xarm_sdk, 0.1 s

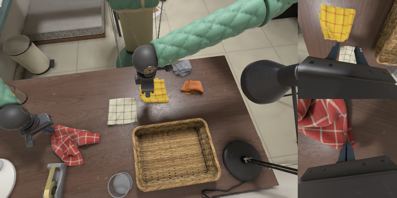R 807 -450 26, 0 0 -100, 47 -88 0, 2. L 695 29 145, 0 0 -100, 100 -3 0, 46. Base. Camera 997 16 740, -40 2 -92, 9 100 -1
right.set_servo_cartesian([806.9, -449.7, 25.9, -179.8, -0.3, 27.9])
right.set_gripper_position(17)
left.set_servo_cartesian([695.1, 28.6, 145.3, -179.9, -0.2, 88.3])
left.set_gripper_position(358)
base.move(0.0, 0.0, 0.0)

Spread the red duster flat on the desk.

right.set_servo_cartesian([792.0, -459.5, 25.7, -179.7, -0.3, 27.1])
right.set_gripper_position(2)
left.set_servo_cartesian([710.1, -8.1, 149.0, -179.8, -0.2, 87.4])
